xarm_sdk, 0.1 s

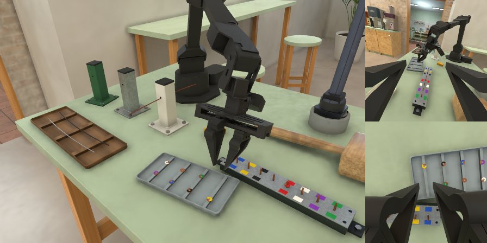R 403 -76 72, 32 2 -95, 11 -99 2, 23. L 327 202 204, 17 -98 -7, -98 -17 11, 66. Camera 758 180 419, -61 -62 -50, -69 72 -5
right.set_servo_cartesian([402.6, -76.0, 72.4, 178.7, -18.5, 6.8])
right.set_gripper_position(294)
left.set_servo_cartesian([327.4, 201.6, 204.3, 124.0, -82.7, -24.1])
left.set_gripper_position(850)

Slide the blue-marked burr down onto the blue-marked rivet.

right.set_servo_cartesian([426.0, -110.8, 70.0, 178.7, -18.4, 7.3])
left.set_servo_cartesian([327.5, 201.6, 204.2, 124.4, -82.7, -24.5])
